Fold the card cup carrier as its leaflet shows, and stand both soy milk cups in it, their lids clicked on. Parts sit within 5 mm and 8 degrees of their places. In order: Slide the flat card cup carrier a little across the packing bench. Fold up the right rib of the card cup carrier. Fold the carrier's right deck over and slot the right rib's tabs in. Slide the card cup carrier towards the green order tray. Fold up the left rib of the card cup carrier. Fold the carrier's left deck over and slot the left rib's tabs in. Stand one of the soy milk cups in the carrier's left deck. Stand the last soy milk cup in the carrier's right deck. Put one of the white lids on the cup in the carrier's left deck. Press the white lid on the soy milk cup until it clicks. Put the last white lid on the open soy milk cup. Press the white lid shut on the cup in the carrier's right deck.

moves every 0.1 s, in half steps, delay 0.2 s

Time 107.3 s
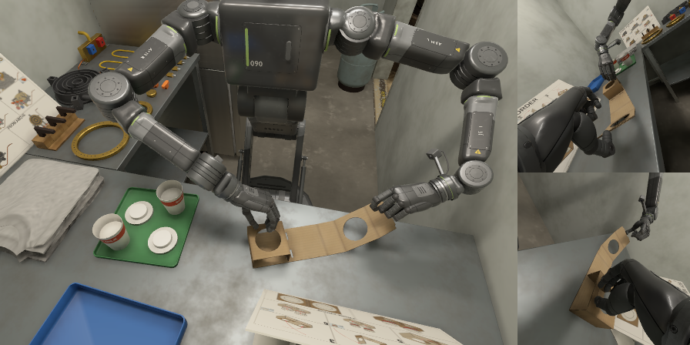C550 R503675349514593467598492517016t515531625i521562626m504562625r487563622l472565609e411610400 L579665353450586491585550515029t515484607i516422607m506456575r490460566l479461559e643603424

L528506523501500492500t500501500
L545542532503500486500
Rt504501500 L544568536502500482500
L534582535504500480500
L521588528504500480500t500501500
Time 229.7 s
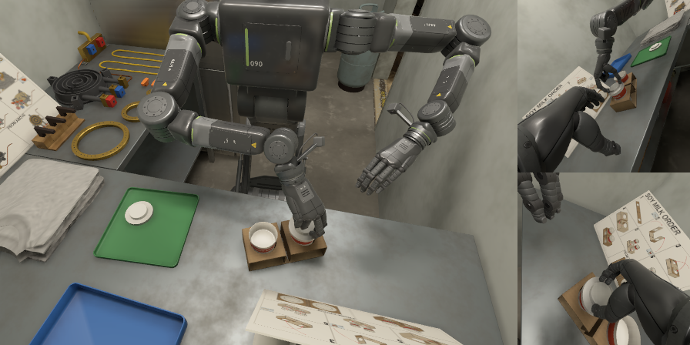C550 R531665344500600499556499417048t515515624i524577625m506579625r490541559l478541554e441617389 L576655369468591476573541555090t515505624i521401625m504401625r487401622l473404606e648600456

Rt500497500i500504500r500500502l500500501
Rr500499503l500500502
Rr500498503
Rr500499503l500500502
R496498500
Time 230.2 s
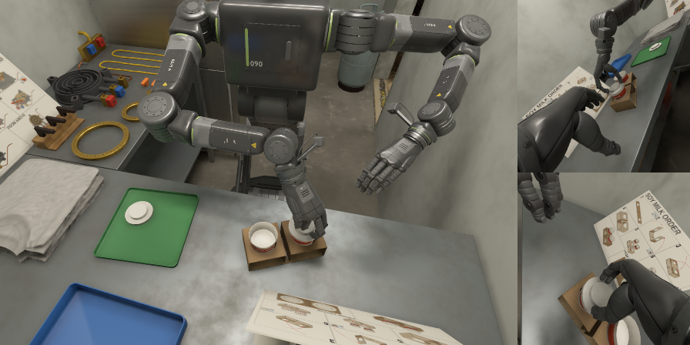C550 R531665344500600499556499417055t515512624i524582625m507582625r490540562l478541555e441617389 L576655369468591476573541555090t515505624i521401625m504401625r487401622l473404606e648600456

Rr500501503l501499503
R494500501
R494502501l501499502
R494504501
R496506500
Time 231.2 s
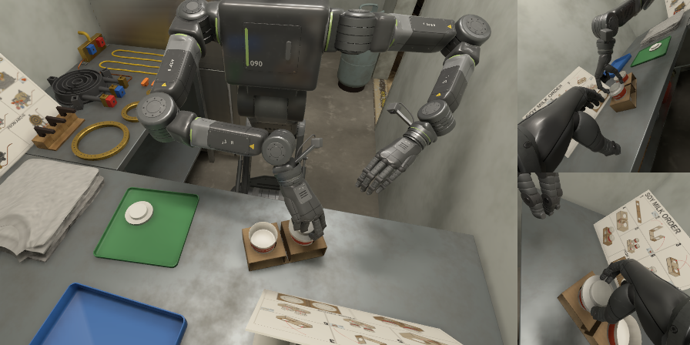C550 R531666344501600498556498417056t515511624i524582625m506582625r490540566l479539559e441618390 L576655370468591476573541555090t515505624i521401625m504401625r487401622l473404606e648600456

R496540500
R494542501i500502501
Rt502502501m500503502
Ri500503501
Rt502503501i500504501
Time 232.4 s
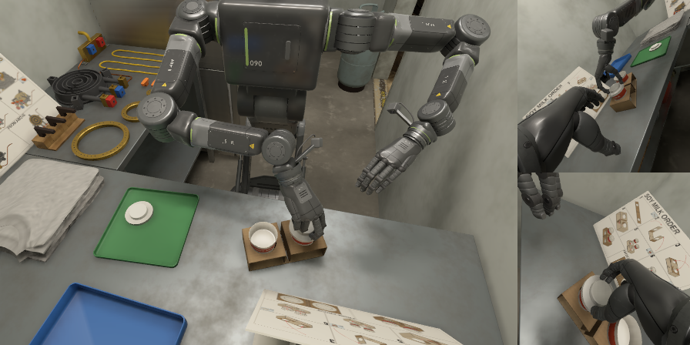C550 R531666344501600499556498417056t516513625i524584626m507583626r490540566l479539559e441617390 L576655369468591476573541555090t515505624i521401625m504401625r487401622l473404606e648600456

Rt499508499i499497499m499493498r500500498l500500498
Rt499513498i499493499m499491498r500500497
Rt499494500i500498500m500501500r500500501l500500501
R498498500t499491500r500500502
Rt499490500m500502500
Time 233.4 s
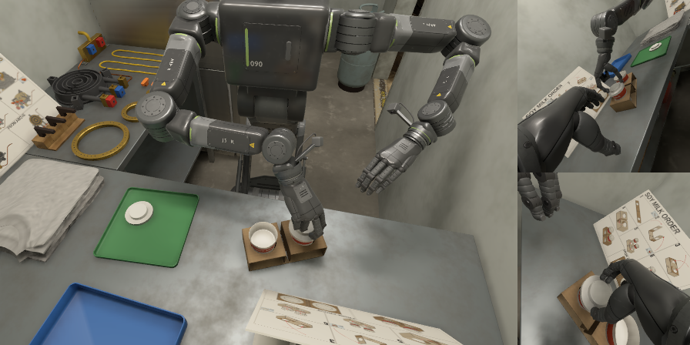C550 R530665344500600499556499417059t515509624i524584626m506584625r490540566l479539560e440616390 L576655369468591476573541555090t515505624i521401625m504401625r487401622l473404606e648600456

R461470508t500486500i500513500m500514500
R433476513500502500500m500508500
R407484519500504500500
R390494523502504500500e403492536
R386498523502504500500e402490544
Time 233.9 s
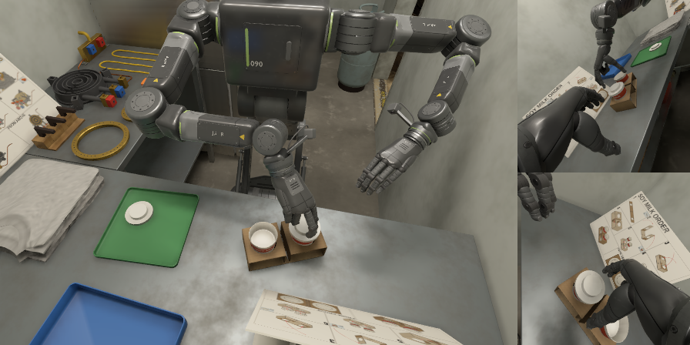C550 R520659346500600499555499416096t515491624i524603625m506603626r490540566l479539560e428614393 L576655369468591476573541555090t515505624i521401625m504401625r487401622l473404606e648600456

R384500524502504500500e403490554
R386500525502504500500e408492562
R386500523500504500500e410490569
R386500523500506500500e417486575
R384500524
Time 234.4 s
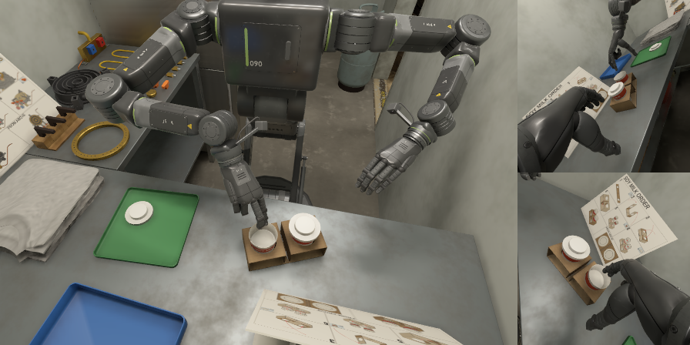C550 R490658353501600500551499414096t515491624i524603625m506603626r490540566l479539560e402611408 L576655369468591476573541555090t515505624i521401625m504401625r487401622l473404606e648600457

R384500524502504502500
R384502524502506502500 L498500500
R386500523
R384500524500504500500
R386500523500504500500
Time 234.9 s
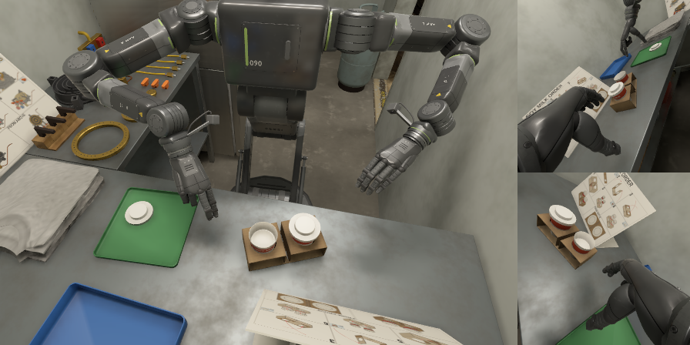C550 R459659359500600500547500412096t515491624i524603625m506603626r490540566l479539560e383607432 L576655369468591476573541555090t515505624i521401625m504401625r487401622l473404606e648600456

R386500521502506500500
R390502521
R397512518500504500500
R413522517
R431536513
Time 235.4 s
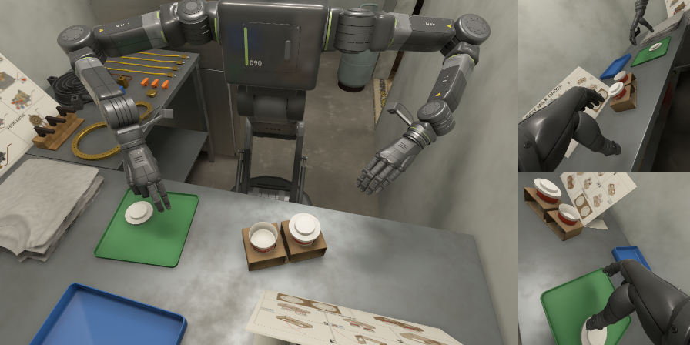C550 R428659366500600500543500410096t515491623i524603625m506603626r490540566l479539560e375601454 L576655370468591476573541555090t515505624i521401625m504401625r487401622l473404606e648600456

R445550510
R458552506
R466546505
R476532504
R486520503
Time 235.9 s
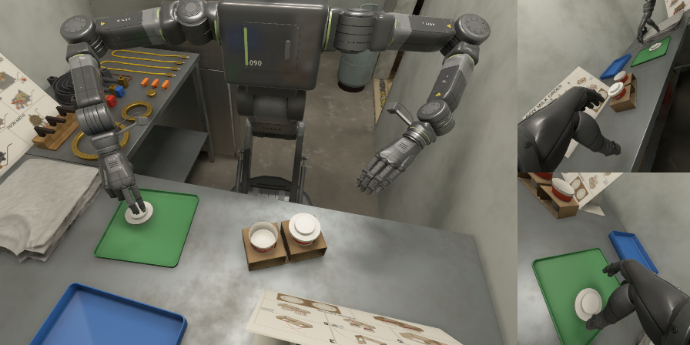C550 R412670369500600500543500410096t515491623i524603625m506603626r490540566l479539560e375601460 L576655370468591476573541555090t515505624i521401625m504401625r487401622l473404606e648600456

R494508501500502500500
hold
hold
hold
hold
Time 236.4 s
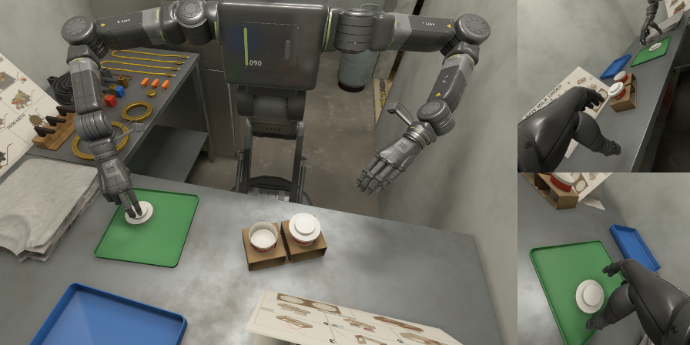C550 R410674370500600500542500409096t515491623i524603625m506603626r490540566l479539560e375601460 L576655370468591476573540555090t515505624i521401625m504401625r487401622l473404606e648600456

hold
R502500496
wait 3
R500506496
R499518494500498502500
R499538494e502506482
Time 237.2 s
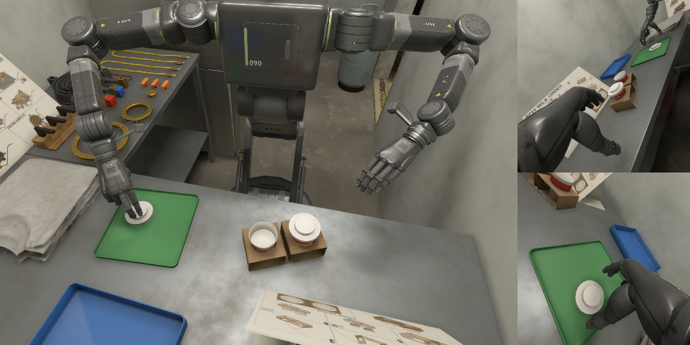C550 R410674369500600500542500409096t515491623i524603625m506603626r490540566l479539560e375602460 L576655370468591476573540555090t515505624i521401625m504401625r487401622l473404606e648600456

R499554494
R499554494
R500548498
R500532500
R500516500
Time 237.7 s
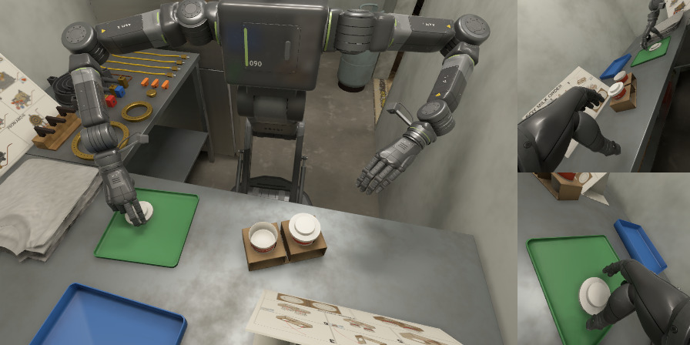C550 R410686368500600500543500410096t515491623i524603625m506603626r490540566l479539560e376605455 L576655369468591476573540555090t515505624i521401625m504401625r487401622l473404606e648600457

hold
hold
hold
Rt500506501i500497500m500497500
Rt500508501i500495500m500495500
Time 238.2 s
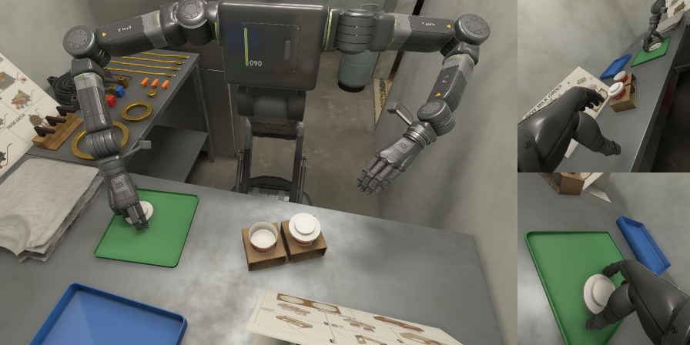C550 R410689368500600499543499410096t515491623i524603625m506603625r490540566l479539560e376606455 L576655370468591476573541555090t515505624i521401625m504401625r487401622l473404606e648600457

Rt500507501i500495500
Rt500505500i500496500m500494500
R498502500t500504500i500495500m500494501
Rt500504500m500494501
Rt500505500i500496500m500494501
Rt500499500i500501500m500495500
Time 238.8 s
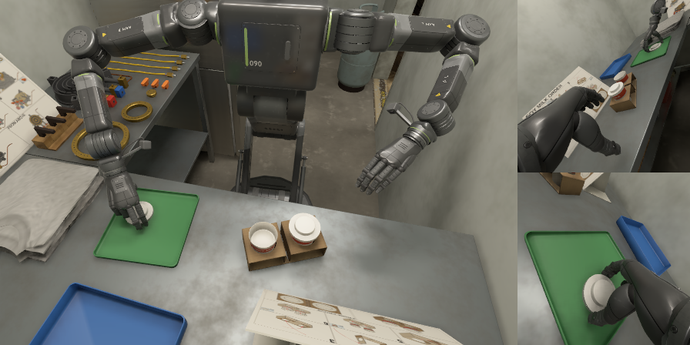C550 R410689368500600499543499410081t515500624i524594625m506599625r490540566l479539560e376606455 L576655370468591476573541555090t515505624i521401625m504401625r487401622l473404606e648600457

Rt500499500m500495500
Rm500495500
Rm500494500
hold
Rt500502500i500499500m500499500
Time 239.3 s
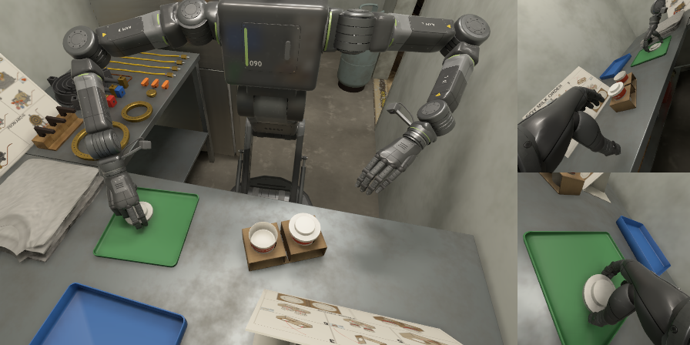C550 R410689368500600499543499410080t515500624i524595625m506595625r490540566l479539560e376606455 L576655370468591476573541555090t515505624i521401625m504401625r487401622l473404606e648600456

Rt500508501i500497501m500498501r500500499l500500499
Rt501512501i499495501m500496501r500500497l500500497
Rt500513501i499495501m500494501l501500497
Rt500511500m500493500r500500497
R500498500i500495500r500500497l501501498
R500490500r500500497l501500498
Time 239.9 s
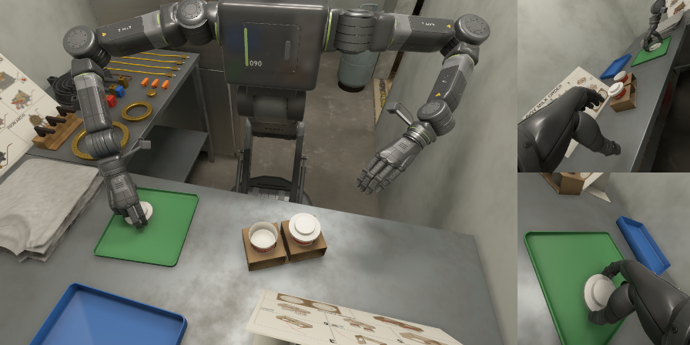C550 R410688368500600499543499410076t515502625i524593626m506594625r490540564l479539557e376606455 L576655370468591476573541555090t515505624i521401625m504401625r487401622l473404606e648600456

R498468498r500500497l500500498
R500444498r500500497l500500498
R502426500
R506416497r500501497l500501498
R519418492
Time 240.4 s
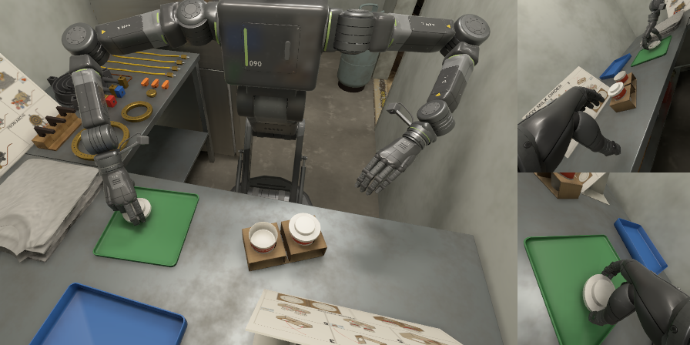C550 R410680368500600500543500410076t515502624i524593626m506594625r490540559l479540554e375602458 L576655369468591476573540555090t515505624i521401625m504401625r487401622l473404606e648600457

R541424486
R570446475r499501499l500501499
R595468466502502500500
R611486463e518518420
R615496462500502500500r500502499e525516411
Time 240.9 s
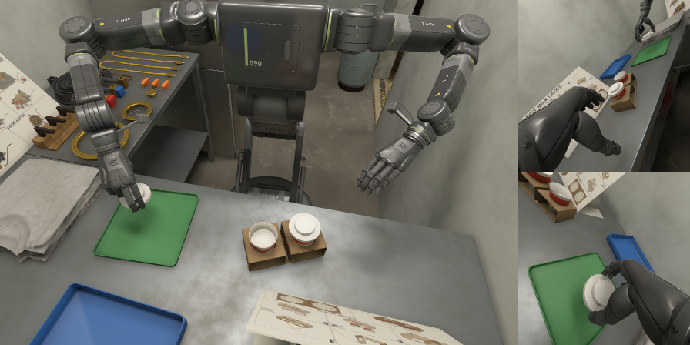C550 R421662364500600500543500410076t515502624i524593626m506594625r490541557l478541551e376602452 L576655370468591476573540555090t515505624i521401625m504401625r487401622l473404606e648600457

R617500462
R617500462
R615500462500502500500
R617502464
R617500464498502500500
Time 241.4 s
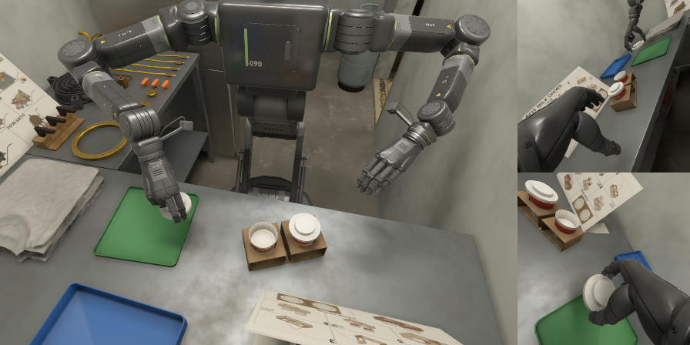C550 R452661354499600501541501409076t515502624i524593626m506594625r490543556l478542551e386608427 L576655369468591476573540555090t515505624i521401625m504401625r487401622l473404606e648600456

R615500464e576516414
R617500464500502498500e584512417
R615498462e593512422
R609500465e594512432
R598498470498502500500e587508447
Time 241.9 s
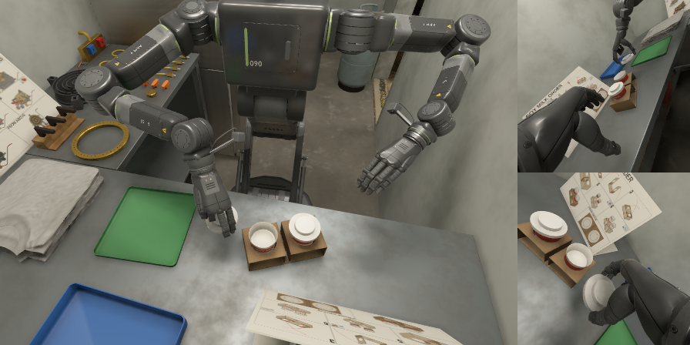C550 R484662345500600501540501408076t515502624i524593626m506594625r490543556l478542551e408613403 L576655369468591476573540555090t515505624i521401625m504401625r487401622l473404606e648600456

R570498479e567504463
R541498488
R516500496
hold
R498498500
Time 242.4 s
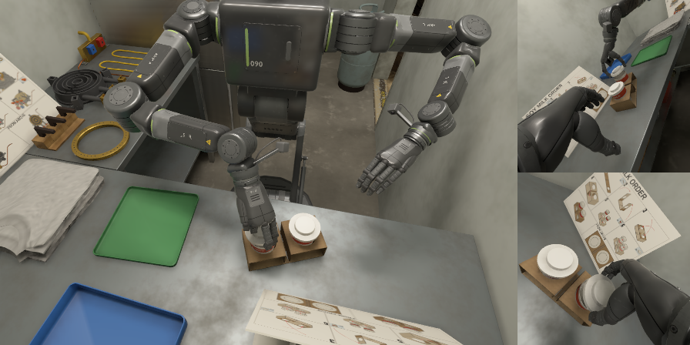C550 R504662338499600501539501408076t515502624i524593626m506594625r490543556l478542551e422614395 L576655369468591476573541555090t515505624i521401625m504401625r487401622l473404606e648600456

hold
hold
R498502502
R496508502
R496518502
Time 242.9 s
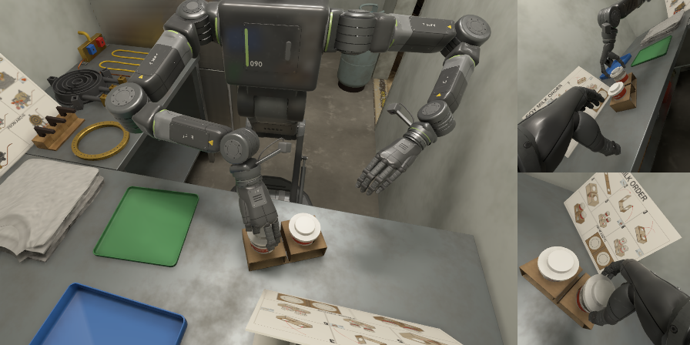C550 R504662338499600500539500408076t515502624i524593626m506594625r490543556l478542551e423614395 L576655369468591476573540555090t515505624i521401625m504401625r487401622l473404606e648600456

R496524500
R498524502
R498520502
R498512500
R498504500
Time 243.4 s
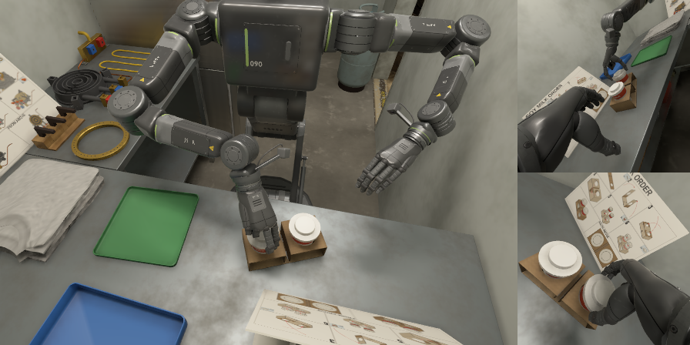C550 R504667339499600500539500408076t515502624i524593626m506594625r490543556l478542551e423617396 L576655369468591476573540555090t515505624i521401625m504401625r487401622l473404606e648600456

R498502500
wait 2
Rt500508501i500497501m500496500
Rt500503500i500499500m500498500
Rt500499500i500501500m500501500
Rt500499500m500501500
Rt500498500i500502500m500502500
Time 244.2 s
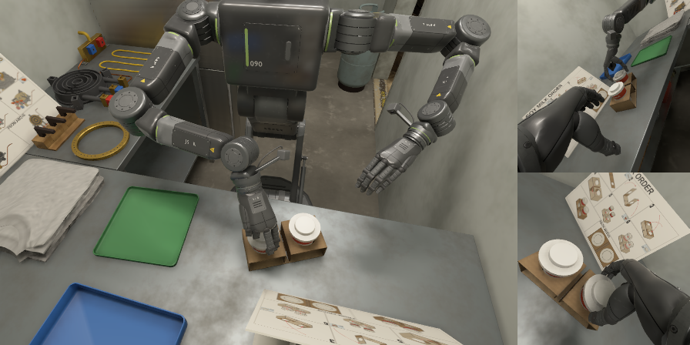C550 R504668338500600500539500408078t515501624i524593626m506594625r490543556l478542551e423617396 L576655369468591476573541555090t515505624i521401625m504401625r487401622l473404606e648600456

Rt500498500i500503500m500502500
Rt500494500i500506500m500505500r500499501l500499501
Ri500504500r500499502l500500503
Rr500498506l500499503
Rr500499504l501497504
Rr500499507l501498504
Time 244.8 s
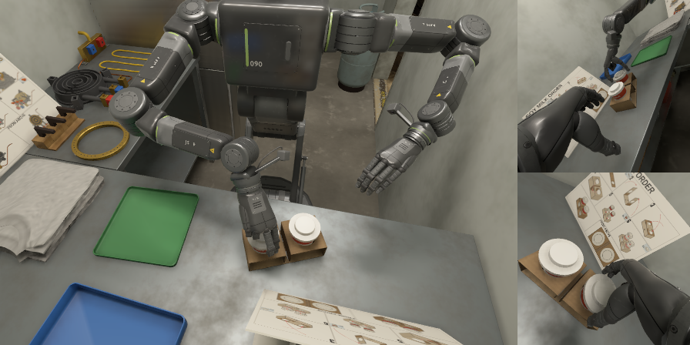C550 R504668339499600500539500408091t515494624i524600626m506600625r490542558l478541553e423618396 L576655369468591476573541555090t515505624i521401625m504401625r487401622l473404606e648600456

R498494500r500499505l500500502
R498490500r500499503l500500502
R498484502r500500501l500500502
R498482502r500500501
R498486502
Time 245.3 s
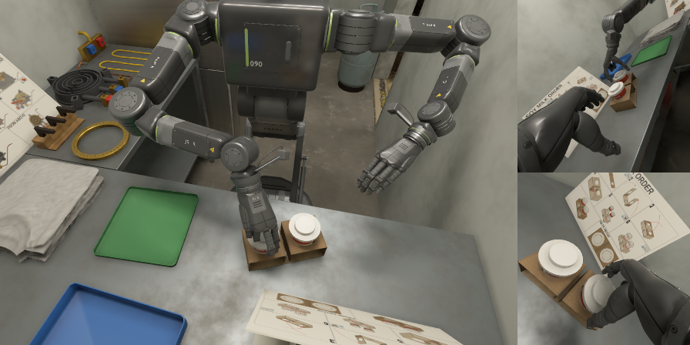C550 R504667338499600500539500408091t515494624i524600626m506600625r490540565l478539558e423617396 L576655369468591476573540555090t515505624i521401625m504401625r487401622l473404606e648600456

R496490500l501500501
hold
R498498500
hold
hold
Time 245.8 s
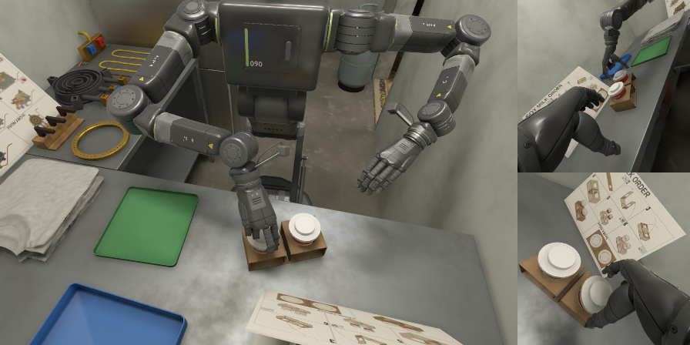C550 R504665339499600500539500408091t515494624i524600626m506600625r490540566l479539560e422616395 L576655369468591476573540555090t515505624i521401625m504401625r487401622l473404606e648600456

hold
hold
R498498502
R496498502
R496498502
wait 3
Rt500506500i500495500m500494500
Rt500512500i500490500m500488500
Rt500512500i500489500m500487500
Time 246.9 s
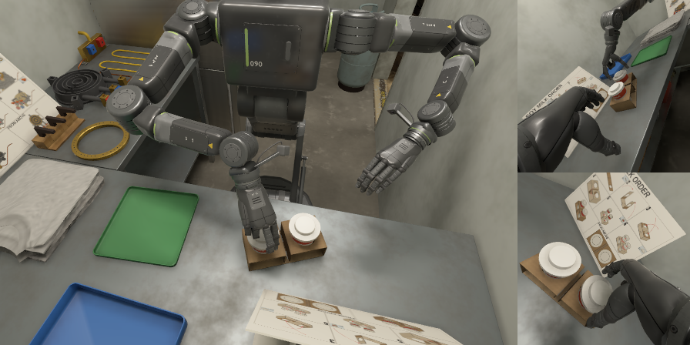C550 R504665339499600500539500408088t515495624i524598626m506599625r490540566l479539560e422616396 L576655369468591476573540555090t515505624i521401625m504401625r487401622l473404606e648600456

Rt500511500i500490500m500489501
Rt500505500i500497500m500495500
Rt500504500i500497500m500497500
Ri499499500m500498500
Rt501512499i499494499m500493499r500500498l500500498
Rt500501500i500498500m500499500r499500500l499500500
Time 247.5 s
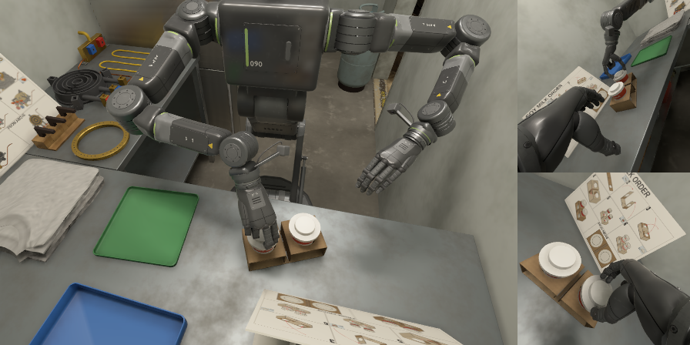C550 R504665339499600500539500408058t515510624i524585626m506583625r490540566l479539560e422616396 L576655369468591476573541555090t515505624i521401625m504401625r487401622l473404606e648600456

Rr500500501l500500501
Rm500503500r500500501
R498502500
R498510500
R498516502
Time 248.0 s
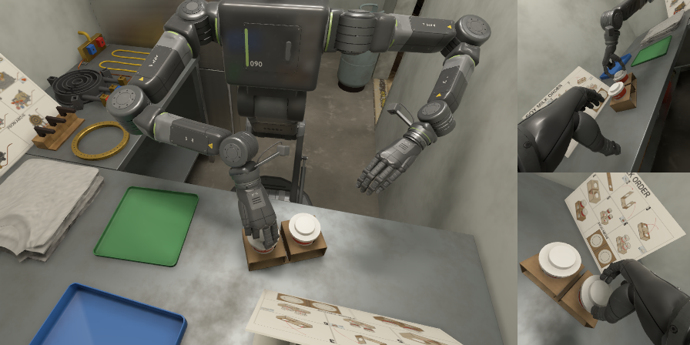C550 R504665339499600500539500408056t515512624i524583626m506583625r490540566l479539560e422616396 L576655369468591476573541555090t515505624i521401625m504401625r487401622l473404606e648600456

R498522502
R496530502m500500501
R496536502
R496540504t501500500e504510502
R496542504i500501500
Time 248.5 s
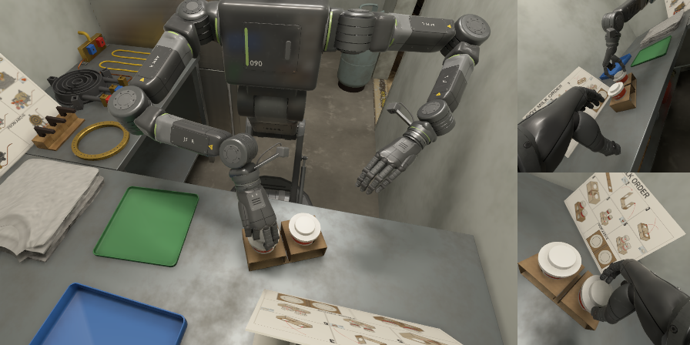C550 R504666338501600497539497408056t514511624i524582625m506582625r490540566l479539560e422618396 L576655370468591475573541555090t515505624i521401625m504401625r487401622l473404606e648600456

Rt502501500m501501501
hold
hold
Rt503502501i500502501
Rt503503501m501502502
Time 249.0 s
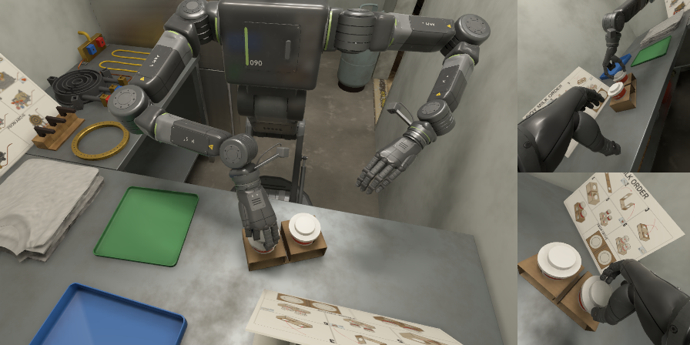C550 R504666338501600497539497408057t514510624i524581625m506581625r490540566l479539560e422617396 L576655370468591475573541555090t515505624i521401625m504401625r487401622l473404606e648600456

R495534507i500503501
R498502496500500500500t503503501
Rm501502501
R500504496
Ri500499500m500501500
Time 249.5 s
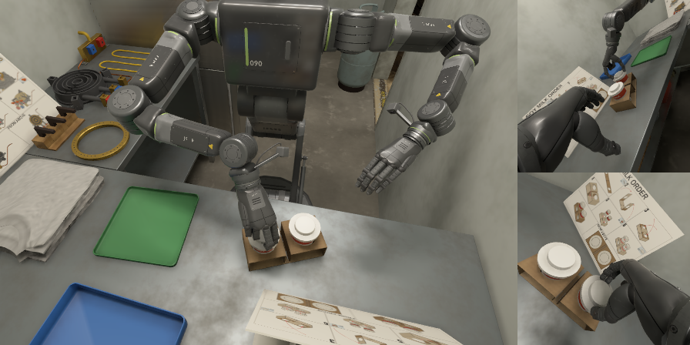C550 R504666338501600496539496408058t516510625i524584626m507583626r490540566l479539560e422617396 L576655369468591476573540555090t515505624i521401625m504401625r487401622l473404606e648600456

Rt501504500m500501500
R498502500502500500500t500504499m499497499
R500496500506500501500t500511499i500496500m499493499r500500497l500500498
R500492498506500501500t500518498i499493499m499490498l501500497
R500492498504500500500t500514498i500494499r500500497
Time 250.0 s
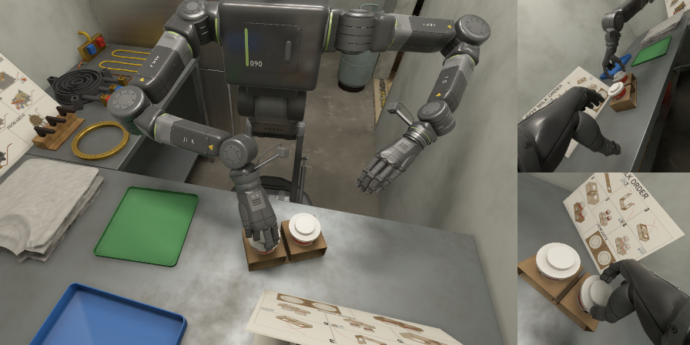C550 R504666338500600499539499408054t516512624i524582626m506581625r490540566l479539559e422616396 L576655369468591476573541555090t515505624i521401625m504401625r487401622l473404606e648600457

Rt500512499m500492499r500500497l501501497
Rt500508499i500497499m500494499r500500497
Rt500506500i500498500m501495500r500500497l500500498
Rt500504500i499500500m500497500r500501497l500500498
Rr500501499l500501499
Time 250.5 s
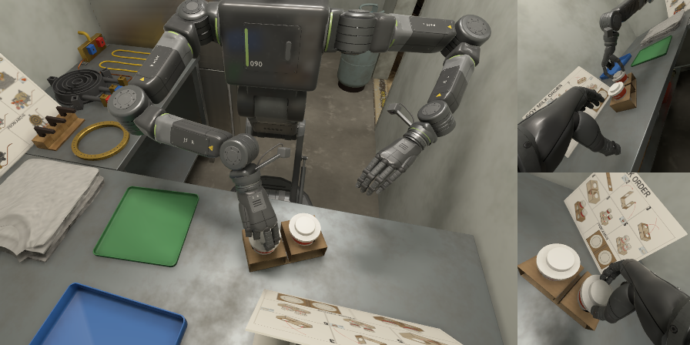C550 R504665338500600501539500408053t515512625i524581625m506580625r490540561l479540555e423616395 L576655369468591476573540555090t515505624i521401625m504401625r487401622l473404606e648600456

Rt500503499l500501500
Rt500499500i501500500m500503500r500500501l500500501
R496494502t500497500i501502500m500505500r500500502l500500502
R496486502t500490501i501509501m500511500l501499503
R492472503t500483500i500514500m500516500r500499503l500499504
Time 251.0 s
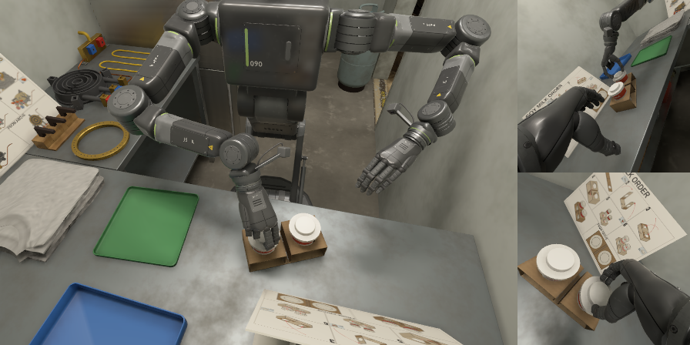C550 R504664338500600501539500408052t515514624i524581625m506581625r490541561l478540555e423615395 L576655369468591476573540555090t515505624i521401625m504401625r487401622l473404606e648600456

R482458506t500484500i500514500m500515500r500499503l500499503
R467450511498500504500i500509499
R448448519497500506500r500500502l500500501
R434456525495500513500e452462519
R425466530494500519500
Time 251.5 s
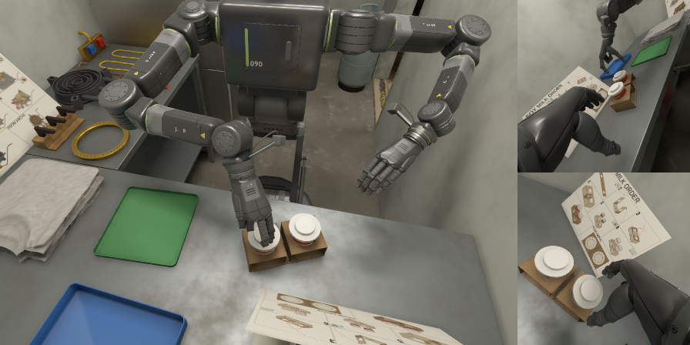C550 R497654340498600499539500408089t515495625i524598625m506599625r490540565l478539559e417610397 L576655369468591476573541555090t515505624i521401625m504401625r487401622l473404606e648600456

R425476532492500523500
R432484527492500523500
R450488519494500517500
R467492513495500511500
R482496506499500506500
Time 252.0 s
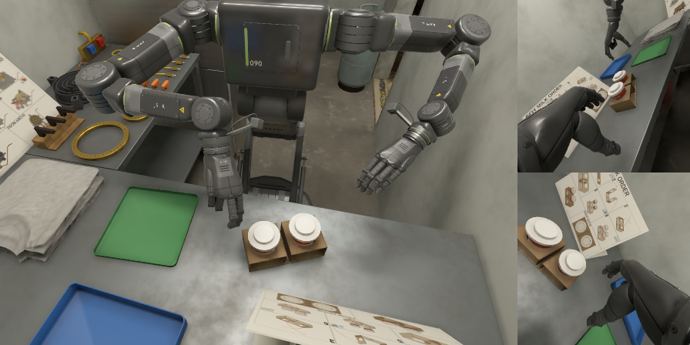C550 R479648347481598492539500408089t515495625i524599625m506599625r490540565l478539559e405603403 L576655369468591476573541555090t515505624i521401625m504401625r487401622l473404606e648600456

hold
R498500500
hold
hold
hold
